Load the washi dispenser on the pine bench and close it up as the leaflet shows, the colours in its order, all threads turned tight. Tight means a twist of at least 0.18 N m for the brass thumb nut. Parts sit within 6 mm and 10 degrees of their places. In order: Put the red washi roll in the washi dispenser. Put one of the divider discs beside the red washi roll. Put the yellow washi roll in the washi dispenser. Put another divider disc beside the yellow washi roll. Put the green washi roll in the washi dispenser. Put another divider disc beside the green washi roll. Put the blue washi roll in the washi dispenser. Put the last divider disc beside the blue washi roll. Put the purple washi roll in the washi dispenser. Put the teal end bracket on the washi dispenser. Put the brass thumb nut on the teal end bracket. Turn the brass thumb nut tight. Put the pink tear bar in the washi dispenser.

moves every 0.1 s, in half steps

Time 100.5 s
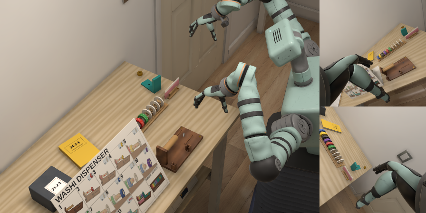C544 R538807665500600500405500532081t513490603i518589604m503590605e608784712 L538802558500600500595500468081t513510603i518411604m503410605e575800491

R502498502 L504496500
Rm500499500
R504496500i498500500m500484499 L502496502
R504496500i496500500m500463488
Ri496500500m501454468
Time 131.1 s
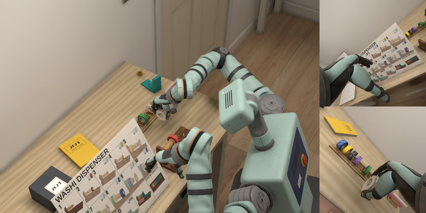C544 R496857603499600500417499555029t513510604i512566605m505537554e556825653 L498802489500600500595500467081t513510603i518411604m503410605e528807426

R571506423m500501499
R565512426
R555520430
R538522445
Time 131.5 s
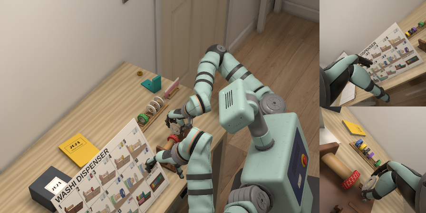C544 R508861587499600500417499555030t513510604i512566605m505538553e551816646 L498802489500600500595500467081t513510603i518411604m503410605e528807426

R522516464
R511508483
hold
hold
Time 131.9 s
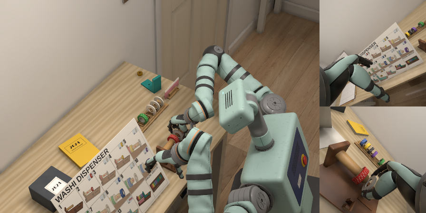C544 R510863583500600500417500555030t513510604i512566605m505538553e548814643 L498802489500600500595500467081t513510603i518411604m503410605e528807426

hold
R500498496
R493498490
R491498489
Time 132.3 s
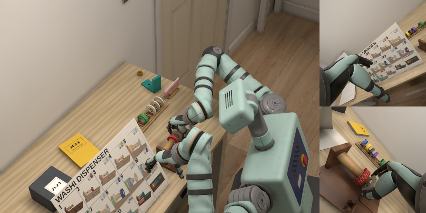C544 R509863582500600500417500555030t513510604i512566605m505538553e547815642 L498802489500600500595500467081t513510603i518411604m503410605e528807426

R495498488e485514491
R499496492e490512495
R500496498t499514499
hold
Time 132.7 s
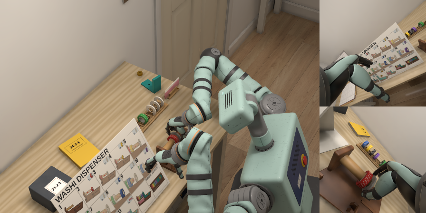C544 R508863581500600500417500555030t512510604i512566605m505538553e546815640 L498802489500600500595500467081t513510603i518411604m503410605e528807426

hold
hold
R502496500t501515498
R502496498
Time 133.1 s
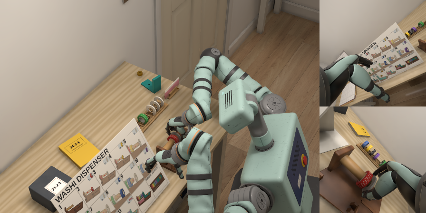C544 R508863580500600500417500555030t512510605i512566605m505538553e546815640 L498802489500600500595500467081t513510603i518411604m503410605e528807426

R498496494
R493496486
R486496473
R477498461
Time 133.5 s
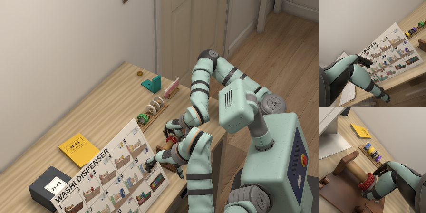C544 R505863576500600500417500555030t512510604i512566605m505538553e543815636 L498802489500600500595500467081t513510603i518411604m503410605e528807426

R473498454
R471496452
R477496459e473514462
R486498473
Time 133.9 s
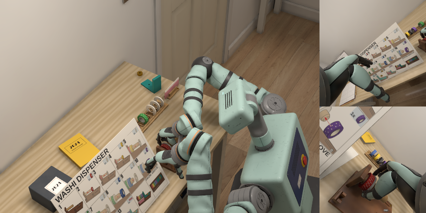C544 R499863566501600500417500555030t512510604i512566605m505538553e537815626 L498802489500600500595500467081t513510603i518411604m503410605e528807426

R493498488
R500496498t502514498
hold
hold
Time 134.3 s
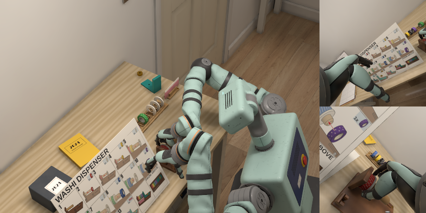C544 R498863565500600500417500555030t512510604i512566605m505538553e536815625 L498802489500600500595500467081t513510603i518411604m503410605e528807426

hold
Rt501510499i502489498
R502494500t500503500i500497500
Rt500499500i500501500
R504492502t500499500i500501500
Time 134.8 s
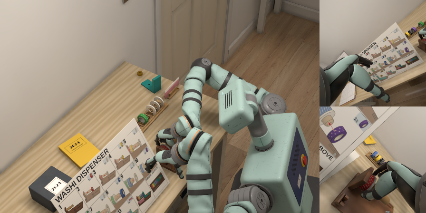C544 R498863565500600500417500555032t513508604i512567605m505538553e536815625 L498802489500600500595500467081t513510603i518411604m503410605e528807426

R504480502t500498500i500502500
R500468504t500498500i500502500
R489458513t500496500i500506500m500499502
R478458526498500502500t500498500i500505500m500499505
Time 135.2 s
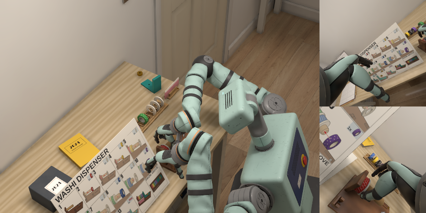C544 R497857566500600500417500555036t513506604i512570605m505537553e537812625 L498802489500600500595500467081t513510603i518411604m503410605e528807426

R461474543494500504500e504534536
R446494558492500505500m500500505e501560546
R438506566492500507500m500500505e503568546
R434508566492500507500t500501500e503570538
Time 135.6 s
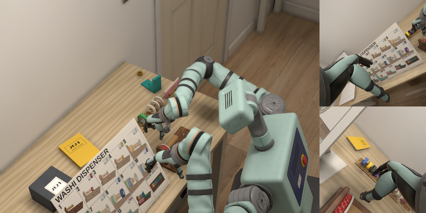C544 R485855578497600495417501555038t513505604i512573605m505537560e539822634 L498802489500600500595500467081t513510603i518411604m503410605e528807426

R434508567492500507500i501500500
R436510564492500507500m500500501
R435512552495500508500
R436514534494500506500
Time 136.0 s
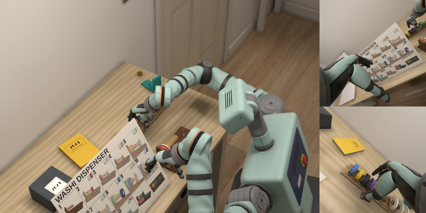C544 R470857591494599489416501555037t512506604i513573605m505537562e539833639 L498802489500600500595500467081t513510603i518411604m503410605e528807426

R444518504
R457524479
R474538478500500504500
R489548489
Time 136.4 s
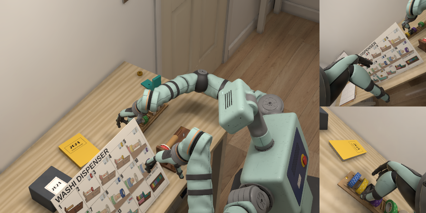C544 R459864590493599488417501555037t512506604i513573605m505537562e535839633 L498802489500600500595500467081t513510603i518411604m503410605e528807426

R500544496
R504532500
R504514500
R502502498
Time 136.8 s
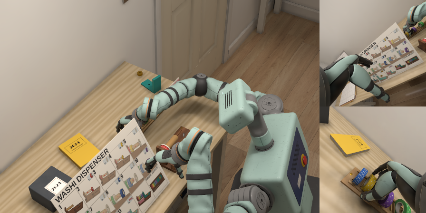C544 R459872590492599488416500555037t512506604i513573605m505537562e535844634 L498802489500600500595500467081t513510603i518411604m503410605e528807426

hold
hold
Rt500503500i500498500
Rt500508500i500492500
Rt500511500i500488500
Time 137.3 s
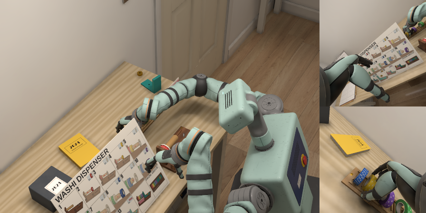C544 R459872589492599488416500555033t513509604i513571605m505537562e535844633 L498802489500600500595500467081t513510603i518411604m503410605e528807426

Rt500503500i500498500
Rt500506499i500495499m500500498
Rt501510499i501491499m500500497
R504494502i501490499
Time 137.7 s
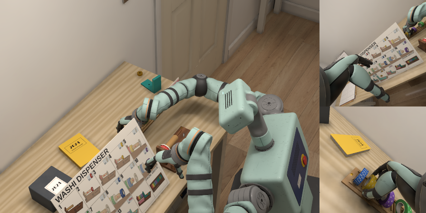C544 R459872589492599488416500555026t513513604i513567605m505537560e535844633 L498802489500600500595500467081t513510603i518411604m503410605e528807426

R504480502t501511499i501488499m500500497
R504462502t501512498
R506442506m500500497
R515430509
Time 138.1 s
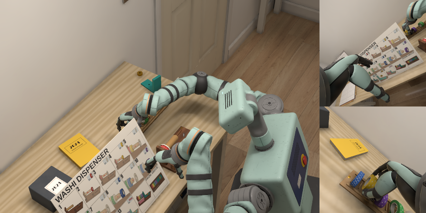C544 R459864590492599488416500555025t513514604i513566606m505537557e535840633 L498802489500600500595500467081t513510603i518411604m503410605e528807426

R533446520
R554470526i501488498m500500498
R578486523
R597496516
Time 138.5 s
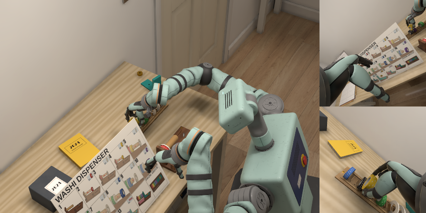C544 R470857594491599488416499555025t513513604i513566605m505537555e541834642 L498802489500600500595500467081t513510603i518411604m503410605e528807426

R604500503m500501498
R604500493e541482539
R604502491e536480530
R603504487
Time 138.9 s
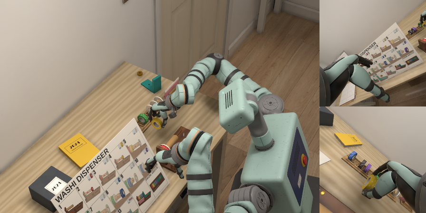C544 R493857593490599488416498555026t513513604i513566605m505538553e551829651 L498802489500600500595500467081t513510603i518411604m503410605e528807426

R595512478
R580520469
R554520466
R528516472
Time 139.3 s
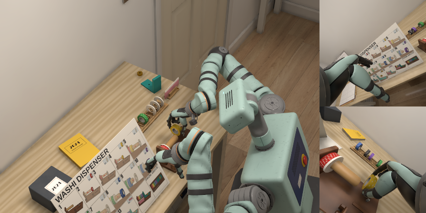C544 R510861587491599488417499555026t513513604i513566605m505538553e554823651 L498802489500600500595500467081t513510603i518411604m503410605e528807426

R513510483
hold
hold
hold
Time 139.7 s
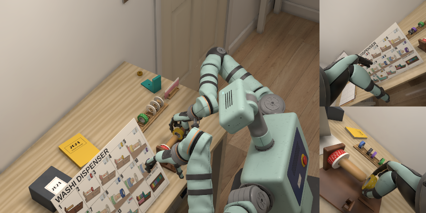C544 R511863585492599488416500555026t513513604i513566605m505538553e552822650 L498802489500600500595500467081t513510603i518411604m503410605e528807426

R497498492
R493498484
R491498481
R489498481e479510483
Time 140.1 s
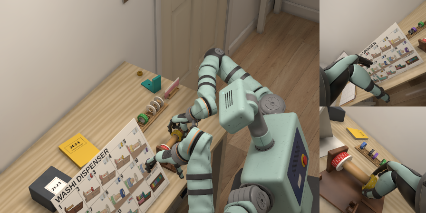C544 R509863582492599488417500555026t513513604i513566605m505538553e550822647 L498802489500600500595500467081t513510603i518411604m503410605e528807426

R484496471e470512474
R477496461
R473498454
R471496450
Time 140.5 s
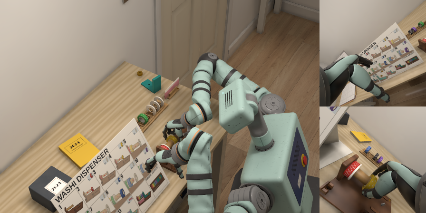C544 R504863574492599488417500555026t513513604i513566605m505538553e542822639 L498802489500600500595500467081t513510603i518411604m503410605e528807426

R477496459
R484498471
R493498486
hold
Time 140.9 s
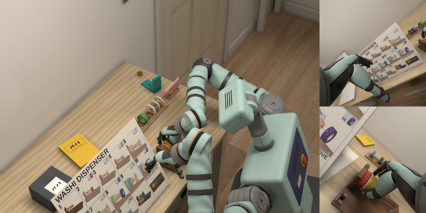C544 R499863567492599488417500555026t513513604i513566605m505538553e538821632 L498802489500600500595500467081t513510603i518411604m503410605e528807426

hold
hold
R502496500t500509499i501492499
R502494500t500503500i500497500
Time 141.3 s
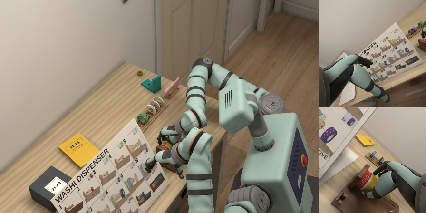C544 R499863567492599488416500555026t513513604i513566605m505538553e538821633 L498802489500600500595500467081t513510603i518411604m503410605e528807426

Rt500499500i500501500
R504492502t500499500i500501500
R504478502t500498500i500502500
R502462504t500498500i500502500e504490500
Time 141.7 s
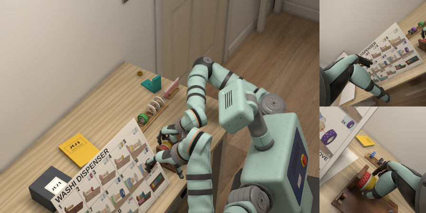C544 R500861567492599488416500555029t513511604i513568605m505538553e538820632 L498802489500600500595500467081t513510603i518411604m503410605e528807426

R497454520502500500500t500494500i500505500m500500501
R491454539502500498500t500493500i500506500m500499505
R484472563504500498500m500500505
R478494588506500498500m500500505
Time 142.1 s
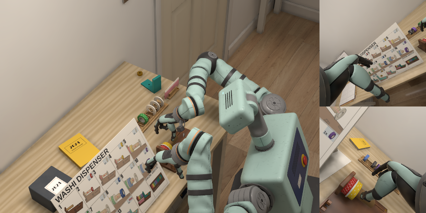C544 R497853575493599490416500555038t512505604i513574606m505537557e543818638 L498802489500600500595500467081t513510603i518411604m503410605e528807426

R474506598506500496500m500500505e530552558
R475508600506500496500
R475508600508500497500
R474508598508500497500m500500501
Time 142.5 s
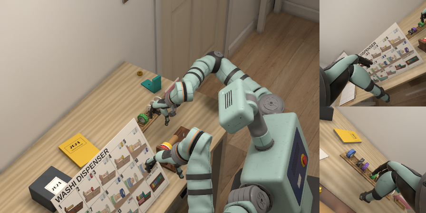C544 R491855598497600494416501554040t513504604i513574606m505537562e551828650 L498802489500600500595500467081t513510603i518411604m503410605e528807426

R475508600506500498500
R474510598506500498500
R476518590508500497500e521542521
R479526578506502498500e515542515
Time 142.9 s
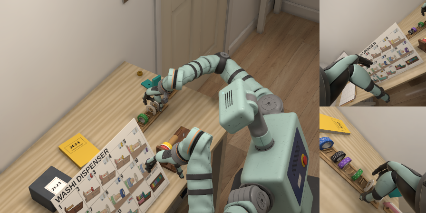C544 R485858620500600498416501554040t513504604i513574606m505537562e558836657 L498802489500600500595500467081t513510603i518411604m503410605e528807426

R487538549504502500500e511540511
R495550522
R500546506
R504536500
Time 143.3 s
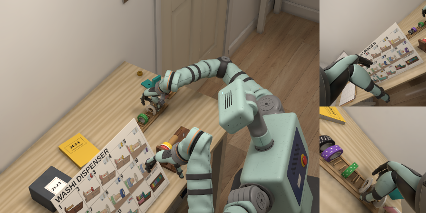C544 R483868627500600500416500555040t513504604i513574606m505537562e561843659 L498802489500600500595500467081t513510603i518411604m503410605e528807426

R504520498
hold
hold
hold
Rt500506500i500495500
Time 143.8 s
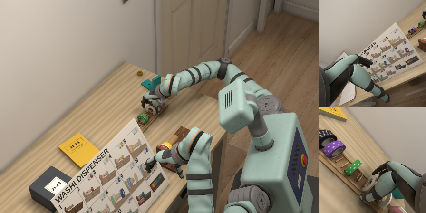C544 R483871627500600500416500555039t513504604i513574606m505537562e561844659 L498802489500600500595500467081t513510603i518411604m503410605e528807426

Rt500511500i500490500
Rt500512500i500489500
Rt500502500i500498500
Rt501506499i501494499m500500499
Rt501511499i501489499m500500497
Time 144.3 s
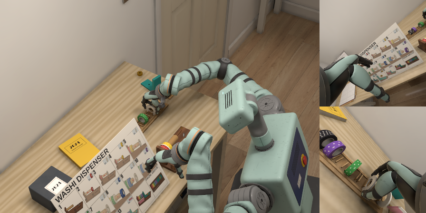C544 R483871627500600500416500555030t513510604i513568605m505537562e561844659 L498802489500600500595500467081t513510603i518411604m503410605e528807426

R502488500t501513499i501488499
R502470500t501515498i501485498m500500497
R506450496m500500497
R511432487
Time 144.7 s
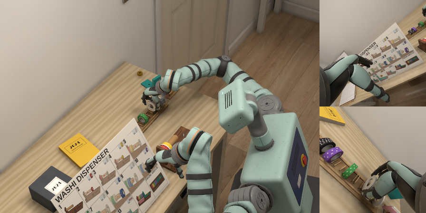C544 R484864626500600500416500555029t513511604i513568605m505537557e560841659 L498802489500600500595500467081t513510603i518411604m503410605e528807426

R522438468t500514498m500500497
R538460443
R551480426
R559494416m500500498
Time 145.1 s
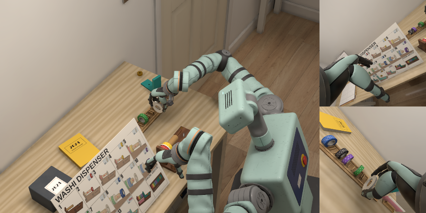C544 R493857613499600500416499555028t512511604i513568605m505537555e559832657 L498802489500600500595500467081t513510603i518411604m503410605e528807426

R560500412
R560502410
R558508412e465466462
R555516416
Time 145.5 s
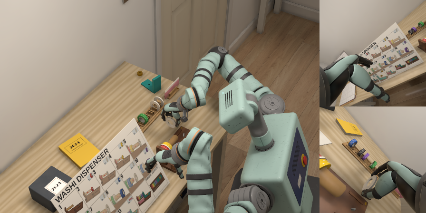C544 R505859593499600501416499555028t512511604i513568605m505537554e553822651 L498802489500600500595500467081t513510603i518411604m503410605e528807426

R543520429
R529520452
R516514473
hold
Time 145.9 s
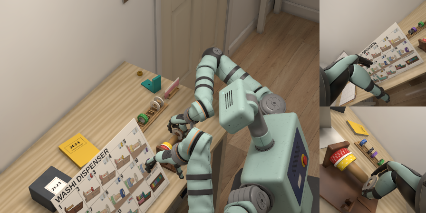C544 R510863584500600500417499555028t512511604i513568605m505537554e547817643 L498802489500600500595500467081t513510603i518411604m503410605e528807426

R504498500
hold
hold
R500498494
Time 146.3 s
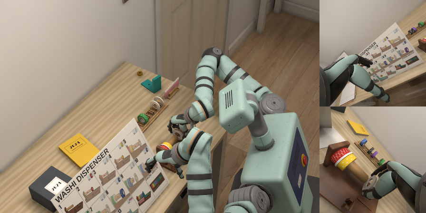C544 R510863583500600500416500555028t512511604i513568605m505537554e547817643 L498802489500600500595500467081t513510603i518411604m503410605e528807426

R495500488
R493498486e491494487
R495496486e493490488
R497496492e496498494
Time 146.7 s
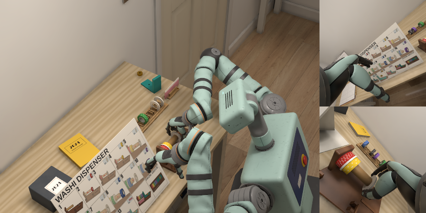C544 R508863580500600500416500555028t512511604i513568605m505537554e546815640 L498802489500600500595500467081t513510603i518411604m503410605e528807426

R500498498
hold
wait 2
R502496500
R502496498
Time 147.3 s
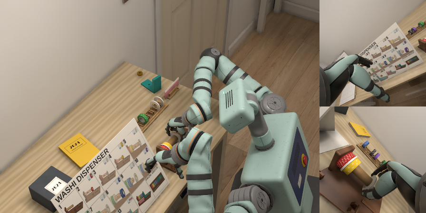C544 R508863580500600500416500555028t512511604i513568605m505537554e545815640 L498802489500600500595500467081t513510603i518411604m503410605e528807426

hold
hold
hold
R495498492
